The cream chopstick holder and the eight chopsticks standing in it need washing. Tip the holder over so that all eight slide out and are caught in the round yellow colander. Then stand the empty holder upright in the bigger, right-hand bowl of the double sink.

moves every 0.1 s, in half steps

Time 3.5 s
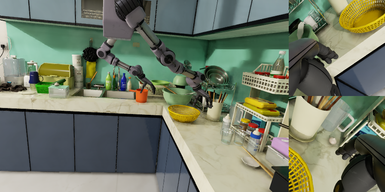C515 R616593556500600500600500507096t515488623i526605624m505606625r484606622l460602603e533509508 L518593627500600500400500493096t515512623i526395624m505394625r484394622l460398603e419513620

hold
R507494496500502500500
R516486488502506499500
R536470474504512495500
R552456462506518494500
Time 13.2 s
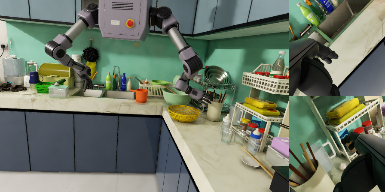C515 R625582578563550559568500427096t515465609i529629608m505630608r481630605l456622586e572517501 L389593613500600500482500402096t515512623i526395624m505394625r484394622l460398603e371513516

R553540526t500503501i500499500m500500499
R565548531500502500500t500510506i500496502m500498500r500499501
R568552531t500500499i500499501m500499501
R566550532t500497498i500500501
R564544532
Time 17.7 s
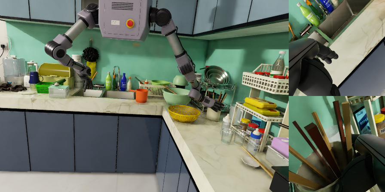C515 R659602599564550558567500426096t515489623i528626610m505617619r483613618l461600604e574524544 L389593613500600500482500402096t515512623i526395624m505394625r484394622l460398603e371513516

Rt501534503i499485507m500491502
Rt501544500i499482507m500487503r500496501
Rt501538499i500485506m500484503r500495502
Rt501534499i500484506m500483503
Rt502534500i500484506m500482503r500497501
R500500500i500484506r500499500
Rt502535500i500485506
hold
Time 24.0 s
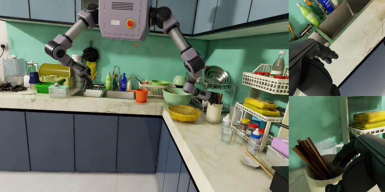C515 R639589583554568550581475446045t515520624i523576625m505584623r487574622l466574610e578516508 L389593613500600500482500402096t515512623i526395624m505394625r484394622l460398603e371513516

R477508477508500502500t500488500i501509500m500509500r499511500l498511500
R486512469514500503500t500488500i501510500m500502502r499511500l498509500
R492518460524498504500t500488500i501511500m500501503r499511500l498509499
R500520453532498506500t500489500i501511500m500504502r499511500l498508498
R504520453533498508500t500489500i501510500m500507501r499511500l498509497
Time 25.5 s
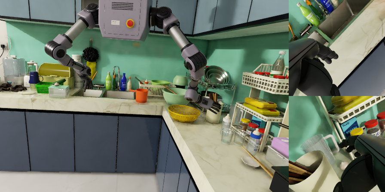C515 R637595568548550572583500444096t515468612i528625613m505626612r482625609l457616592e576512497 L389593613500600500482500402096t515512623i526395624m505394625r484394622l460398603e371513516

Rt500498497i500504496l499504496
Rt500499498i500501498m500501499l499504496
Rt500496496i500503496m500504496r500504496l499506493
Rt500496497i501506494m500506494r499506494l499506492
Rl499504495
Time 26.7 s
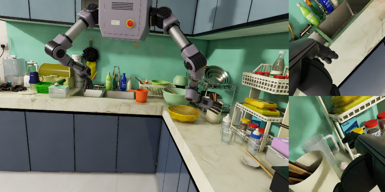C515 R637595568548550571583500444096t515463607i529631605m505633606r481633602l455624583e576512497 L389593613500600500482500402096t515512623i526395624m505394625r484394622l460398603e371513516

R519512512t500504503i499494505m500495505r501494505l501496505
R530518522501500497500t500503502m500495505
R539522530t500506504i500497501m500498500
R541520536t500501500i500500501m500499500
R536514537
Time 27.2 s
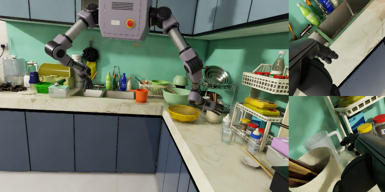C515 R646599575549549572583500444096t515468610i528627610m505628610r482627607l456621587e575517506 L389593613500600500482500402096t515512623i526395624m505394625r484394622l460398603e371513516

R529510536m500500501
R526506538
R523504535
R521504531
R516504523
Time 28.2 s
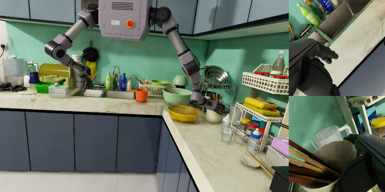C515 R653601586549550572583500444096t515468610i528627610m505628611r482627607l456621587e576521519 L389593613500600500482500402096t515512623i526395624m505394625r484394622l460398603e371513516

Ri500499499
hold
hold
Rt500502501i500500501m500498501r500499501
Rt500504505i500498503m500495504r500496504l501497503
Rt500504505i500497503r500496504
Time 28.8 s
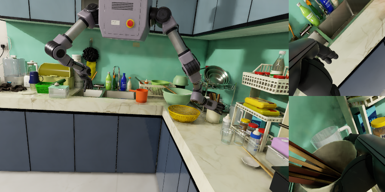C515 R653601586549550572583500444096t515470612i528626611m505626612r482626608l456620588e576521519 L389593613500600500482500402096t515512623i526395624m505394625r484394622l460398603e371513516

Rt500505504i499495504m500496504r501495504l501497503
Rt500504502i500500499m500495504r501494504l501498503
Ri500501499m500495504r501495504
Rt500501501m500495504r501495504l501497503
Rm500495504r501495503l501495504
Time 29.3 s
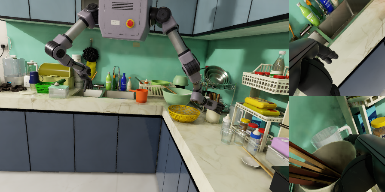C515 R653601586549550572583500444096t515475617i528624611m505618619r483618615l457616593e576521519 L389593613500600500482500402096t515512623i526395624m505394625r484394622l460398603e371513516

Rm500494504r501494504l501495504
Rt500501500m500494503r501495503l501496504
Rm500499500r500495503l501496504
Rt500501500m500500499r501495503l501495503
Rt500503501r501495502l501495503
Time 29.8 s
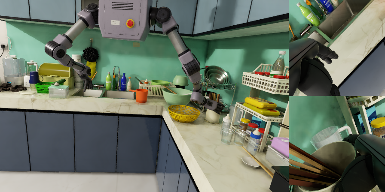C515 R653601586549550572583499444096t516477618i528625611m505614621r484610620l459607600e576521519 L389593613500600500482500402096t515512623i526395624m505394625r484394622l460398603e371513516

Rt500505502r500499500l501495503
Rr500501499l501496503
Rl501495503
Rl501496502
Rt499504502l500498501
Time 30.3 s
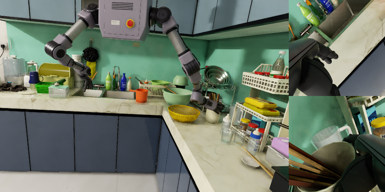C515 R653601586549550572583500444096t516482620i528625611m505614621r484610620l461597606e576521519 L389593613500600500482500402096t515512623i526395624m505394625r484394622l460398603e371513516

Rl501498501
Rt500504502l501497501
Rt500503502
Rl500498501
Rt500503501l501498501
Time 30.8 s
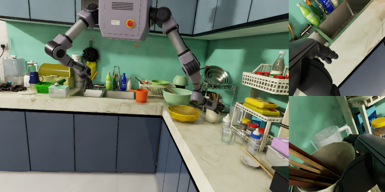C515 R653601586549550572583500444096t515486622i528625611m505614621r484610620l462594607e576521519 L389593613500600500482500402096t515512623i526395624m505394625r484394622l460398603e371513516

Rt500505502l501495502
Rl500498501
Rt500499500r500504498l499505498
Rt500505501i500497501m500498500l496517490
Rt500506502i500496502m500497501
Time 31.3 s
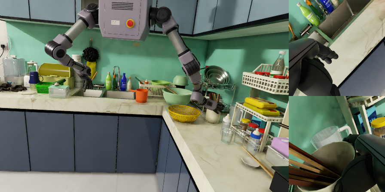C515 R653601586549550572583499444096t515489623i528624612m505613621r483613618l461598605e576521519 L389593613500600500482500402096t515512623i526395624m505394625r484394622l460398603e371513516

Rt500510503i500494504m500495502r500498501l498508495
Rm500494502r500498501
Rt500508502i500496503m500492503r500498501
Rt500510502i500496502r500498501
Rt500512502i500496502m500491502l500502499
Rt500513502i500495502m500491502r500498501
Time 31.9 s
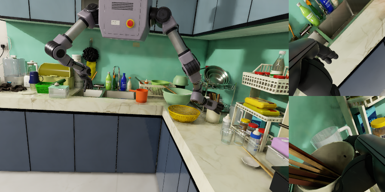C515 R653601586549550572583499444096t515493624i527618615m505613622r483611619l460604602e576521519 L389593613500600500482500402096t515512623i526395624m505394625r484394622l460398603e371513516

Rt500514503i500495503m500490503r500498501
Rt501515503i500495503m500490502r500497501
Rt501517503i500496502
Rt501519503i500495502r500497501
hold
Rt501521503i500495503m500489502
hold
Rt501523503i500493503r500496501
Rt501524503i500492503m500488502r500496501
Rt501526503i500492503r500496501
hold
Rt502529503i500493503m500487502r500496501
Rt502530503i500493503r500496501
Rt502531502i500492503m500486502r500496501
Rt502532503i500492504
R500492500t502533503i500491504r500495502
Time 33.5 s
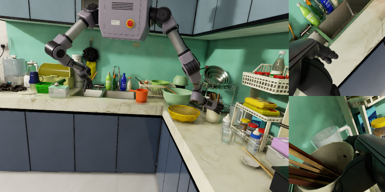C515 R653601586549550572583499444096t515494625i527616616m505612623r484610620l460605601e576521519 L389593613500600500482500402096t515512623i526395624m505394625r484394622l460398603e371513516

R500482500t502535502i500491504m500485502r500495502
R503466501t502536502i500490504r500494502
R503456501t502537502i501490504m500484502r500494502
R503458501t502538501i501489504r500494502
R500470500t502539501i501489504r500494502
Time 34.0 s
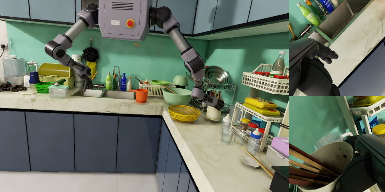C515 R653593586549550571583500444096t514495625i527616616m505612623r484610620l460605601e580516513 L389593613500600500482500402096t515512623i526395624m505394625r484394622l460398603e371513516

R500484500t503541501i501489504m500483502r500494502
R500494500t503542501i501489505r500494502
Rt503543500i501488504m500482502r499494502
Rt504544500i501487505r499494501
R500498500t504546500i501487505r499495501
R500490500i501488505r499493502
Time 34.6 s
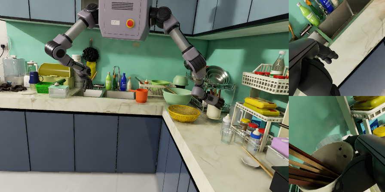C515 R653591586549550572583500444096t514495625i527616616m505612623r484610620l460605601e581515512 L389593613500600500482500402096t515512623i526395624m505394625r484394622l460398603e371513516

R500480500i501487505r499492502
R495470496495498499500i501487505r499491502
R488466491489494497500i501487505r499491502
R476472484482488494500i501488505r499492502
R467482480474486492500i501488505r499493502
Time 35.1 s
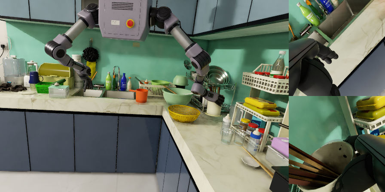C515 R650585584547554570585494447096t515495625i527616616m505612623r484609620l460605601e586508507 L389593613500600500482500402096t515512623i526395624m505394625r484394622l460398603e371513516

R460492477470484493500i501488505r499492502
R462494476470482493500i501488504r499492502
R462494476469482491500i501488504r499492502
R460494477469482491500i501488504m499482502r499492502
R459496478469482491500i501489504r499492502
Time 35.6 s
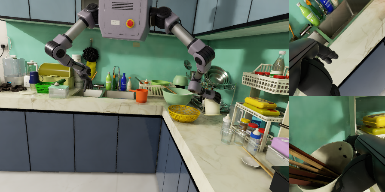C515 R640584577542569559590475465096t515495625i527615616m505612623r484609620l460605601e587502499 L389593613500600500482500402096t515512623i526395624m505394625r484394622l460398603e371513516

R459496475469482491500i501489504m499482502r499492502
R459496475469482491500i501489504m499482502r499492502
R460496477469482491500i501489504m499482502r499492502
R460496477469484491500i501489504m499482502r499492502
R459496475468484494500i502489504m499482502r499492502
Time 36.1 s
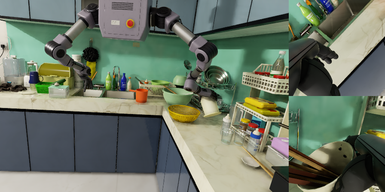C515 R629583571540581544591461489096t515495625i527615616m505612623r484609620l460605601e587498494 L389593613500600500482500402096t515512623i526395624m505394625r484394622l460398603e371513516

R459496475468484494500i502489504m499482502r499492503
R460496477469482491500i502489504m499482502r499492503
R459498478469482491500i502490504m499482502r499491503
R458498477467482492500i502490504m499482502r499494502
R459496478469482491500t502546499i502490504m499482502r499495501
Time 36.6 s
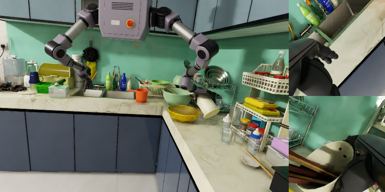C515 R618583564540588525588455515096t516495625i527616616m505612623r484609621l460605601e586495489 L389593613500600500482500402096t515512623i526395624m505394625r484394622l460398603e371513516

R459496478469484491500i502490504m499482502r499495501
R460498477470484493500i502490504m499482502r499494502
R464498480473484493500t501545499i502489504r499491503
R472498484478488495500i502489505m499481503r499491503
R479498489485494495500i502489504r499494502
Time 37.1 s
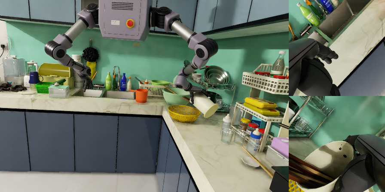C515 R609582558544589509581456538096t516495625i527616616m505613623r484610621l460605601e582494484 L389593613500600500482500402096t515512623i526395624m505394625r484394622l460398603e371513516

R490500495492496498500i502489504r498495501
Ri502489504r498495501
Ri502489504r499494502
Ri503489504r499491503
R500498500499500498500i503489504r499491503
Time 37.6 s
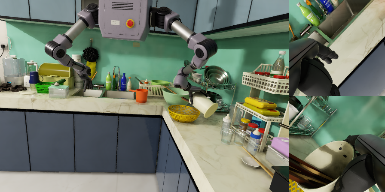C515 R607582557544589506580457541096t515496625i527616616m505613623r484610620l460605601e582495484 L389593613500600500482500402096t515512623i526395624m505394625r484394622l460398603e371513516

R498500504495500496500i503489504r499494502
R494504509491500494500i503490504r498495501
R489510516485502486500i503490504r498495501
R487516522477500481500i503490504r499494502
R482520525472500477500t501544499i503490504r499490503
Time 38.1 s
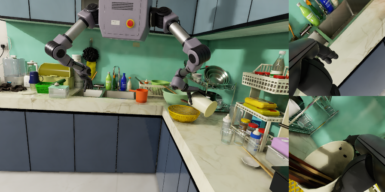C515 R606584560552585497577455546096t515496625i527616615m505613623r483610620l460605601e572504484 L389593613500600500482500402096t515512623i526395624m505394625r484394622l460398603e371513516

R482520528469500476500i503490504r499491503
R479520527468500475500i503490504r498493502
R482516528469500476500i503490504r498494501
R483512522472500477500i503490504r498494501
R485506518476500480500i503490504r499492502
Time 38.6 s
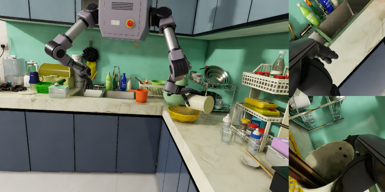C515 R602588566568569475567454558096t515496625i527616615m505613623r483610620l460605601e550523491 L389593613500600500482500402096t515512623i526395624m505394625r484394622l460398603e371513516

R486504515476500480500i503490504r499488503
R489502516477500481500i503490504r499488503
R489502516477500481500i503490504r499489503
R490502515477500481500i503490504r499489503
R488504514475500482500i503490504r499489503
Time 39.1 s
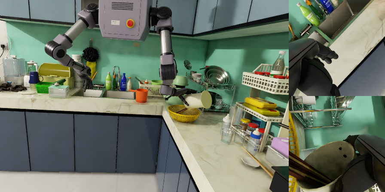C515 R599589569578550462560457568096t515496625i527616615m505613623r484610620l460605601e536530500 L389593613500600500482500402096t515512623i526395624m505394625r484394622l460398603e371513516

R489502513479500485500i504490504r499490503
R492502510484500489500i504490504r499490503
R494502506489500490500t500544499i504490504r499490503
R498500504i504490504r498491502
Ri504490504r498492502
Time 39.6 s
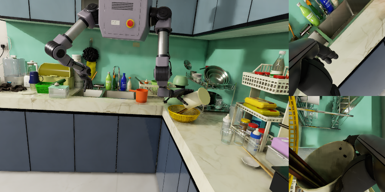C515 R597589571582537457556461573096t515496625i527616615m505613623r484610620l460605601e531533505 L389593613500600500482500402096t515512623i526395624m505394625r484394622l460398603e371513516

Ri504490504m499480502r498491502
Ri504490504m499480502r499490503
Ri504490504r498489503
Ri504490504r498490503
R506498494i504490504r498491503
R512496486i504491504r498491503
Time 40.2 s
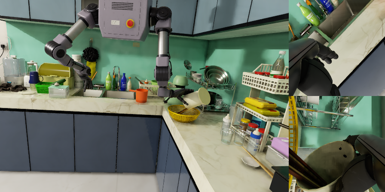C515 R598589571582537457556460573096t515496625i527616616m505613622r484610620l460605601e531533505 L389593613500600500482500402096t515512623i526395624m505394625r484394622l460398603e371513516

R522492470498500501500i504491504r498492502
R529490459499500503500i504490504m499480502r498493502
R538488451501500502500i504490504m499480502r498493502
R541488447i504490504m499480502r498492502
R541488447500500500500t501544499i504490504m499480502r498492502
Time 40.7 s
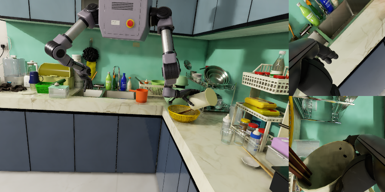C515 R607586559582539457557461573096t515496625i527616616m505613622r484610620l460605601e541528496 L389593613500600500482500402096t515512623i526395624m505394625r484394622l460398603e371513516

R541486445501500502500i504491504m499480502r498492502
R538478451505500504500i504491504m499480502r498491502
R534466456509500506500i504491504m499480503r498491503
R529448466516502511500i504490504m499480503r498490503
R522434478523502514500i505490504m499480503r498490503
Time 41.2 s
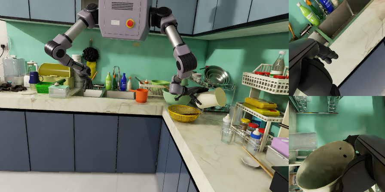C515 R615578548578548461560458569096t515496625i527617615m505613623r484610620l460605601e559514485 L389593613500600500482500402096t515512623i526395624m505394625r484394622l460398603e371513516

R516440500527504514500i505490504m499480502r498492502
R511456519531506512500i505491504m499480503r498492502
R510474536535510507500i505491504m499480503r498492502
R510488548534514503500i505491504m499480503r498491502
R507496554533514501500i505490504m499480503r498490503
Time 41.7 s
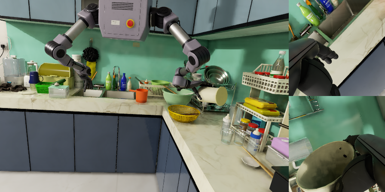C515 R618570556572564473568445549096t515496625i527617615m505613623r484610620l460605601e575505487 L389593613500600500482500402096t515512623i526395624m505394625r484394622l460398603e371513516

R506494557533514501500i505490504m499480503r498489503
R508494556535514500500i505490504m499480503r498489503
R506492557536514502500i505491504m499480503r498491503
R504492556536512502500i505491504m499480503r498491503
R505490558536512502500i505491504m499480503r498491502
